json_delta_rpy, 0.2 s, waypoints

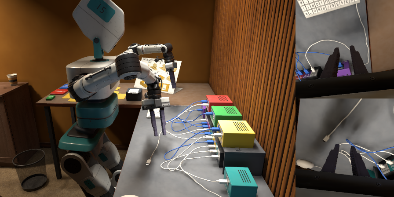R 401 -208 113, 17 -39 -91, 92 38 0, 31. L 468 340 188, 21 -2 -98, 9 100 0, 30. Base. Camera 453 -1187 634, -10 94 -33, 99 10 -2

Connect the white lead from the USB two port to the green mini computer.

{"right": {"position": {"x": -46.6, "y": -60.1, "z": -42.6}, "rotation": {"roll": 0.8, "pitch": 0.7, "yaw": -14.9}}, "left": {"position": {"x": 0.0, "y": -0.5, "z": 0.4}, "rotation": {"roll": 0.0, "pitch": -0.2, "yaw": 0.1}}, "base": {"forward": 0.5, "left": 0.1, "turn_left": 0.0}}
